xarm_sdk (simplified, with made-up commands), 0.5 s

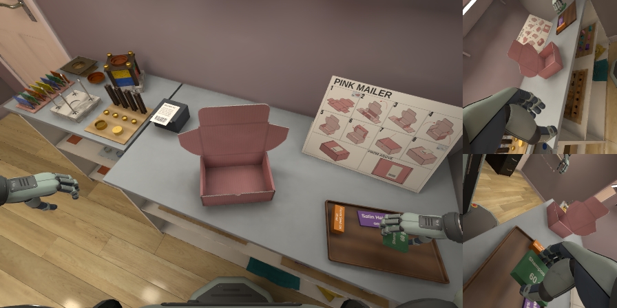R 283 -450 102, -1 0 -100, 43 90 -1, 51, tips 13 8 104, 17 71 105, 3 72 105, -10 72 102. L 336 402 224, 9 4 -100, -62 79 -2, 35, tips 13 -16 105, 18 -63 105, 4 -63 105, -11 -63 102. Base. Head 0 54. Camera 125 -2 710, 58 0 -81, 0 -100 0
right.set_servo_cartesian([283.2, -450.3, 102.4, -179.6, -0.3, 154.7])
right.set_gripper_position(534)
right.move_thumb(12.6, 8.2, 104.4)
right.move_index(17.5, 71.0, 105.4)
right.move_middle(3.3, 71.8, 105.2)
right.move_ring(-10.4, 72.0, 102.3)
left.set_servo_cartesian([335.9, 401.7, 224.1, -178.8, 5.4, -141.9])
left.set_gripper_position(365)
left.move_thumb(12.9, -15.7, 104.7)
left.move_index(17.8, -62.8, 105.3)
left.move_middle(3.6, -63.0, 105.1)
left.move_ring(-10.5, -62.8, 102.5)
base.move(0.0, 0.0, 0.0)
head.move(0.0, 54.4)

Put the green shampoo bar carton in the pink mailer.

right.set_servo_cartesian([362.0, -369.1, 121.5, -179.6, -0.2, 139.0])
right.set_gripper_position(377)
right.move_thumb(12.6, 16.1, 104.1)
right.move_index(17.4, 66.7, 105.4)
right.move_middle(3.4, 70.6, 105.0)
right.move_ring(-10.3, 71.7, 102.2)
left.set_servo_cartesian([336.0, 402.6, 223.7, -178.7, 5.3, -141.9])
left.set_gripper_position(359)
left.move_thumb(12.8, -15.5, 104.4)
left.move_index(17.8, -62.8, 105.4)
left.move_middle(3.6, -63.1, 105.1)
left.move_ring(-10.5, -62.2, 102.3)
base.move(0.1, 0.1, 0.0)
